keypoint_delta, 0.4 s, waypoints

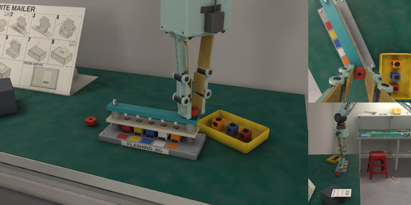R 81 303 643, 0 100 0, 81 0 59, 28. Camera 416, 0 42 91, 100 1 0

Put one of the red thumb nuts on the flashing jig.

R500503500495500529505500471
